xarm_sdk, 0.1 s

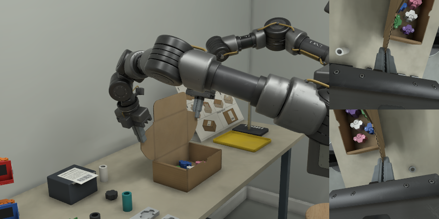R 655 -126 181, 1 39 -92, 100 -2 0, 2. L 662 201 181, -1 -39 -92, -100 2 0, 2. Base. Camera -123 1111 607, 58 -77 -27, -80 -60 -3
right.set_servo_cartesian([655.0, -126.1, 180.6, 179.9, -22.9, 88.8])
right.set_gripper_position(15)
left.set_servo_cartesian([662.0, 200.6, 180.8, 179.9, -22.9, -91.3])
left.set_gripper_position(14)
base.move(0.0, 0.0, 0.0)

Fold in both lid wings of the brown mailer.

right.set_servo_cartesian([649.7, -125.9, 181.4, 180.0, -22.9, 83.8])
right.set_gripper_position(0)
left.set_servo_cartesian([656.7, 200.7, 179.6, 179.9, -22.9, -86.8])
left.set_gripper_position(4)
base.move(-0.2, 0.0, 0.0)
